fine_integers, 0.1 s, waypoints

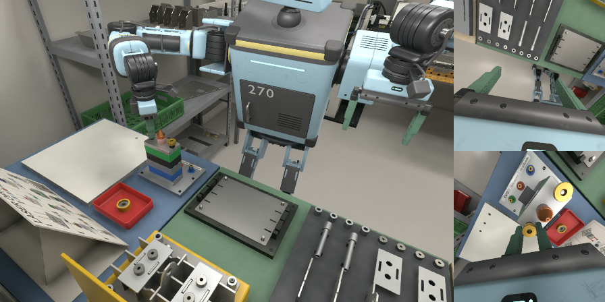R 401 -311 172, 0 0 -100, 71 71 0, 26. L 371 290 342, 0 0 -100, 0 -100 0, 110. Base. Camera 950 191 648, -73 -31 -61, -42 91 3
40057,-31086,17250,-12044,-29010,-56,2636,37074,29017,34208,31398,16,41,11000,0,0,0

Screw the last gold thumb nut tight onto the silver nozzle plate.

40130,-31117,17317,-18377,-25484,-56,0,37061,29006,34201,31416,24,9,11000,19,-2,1
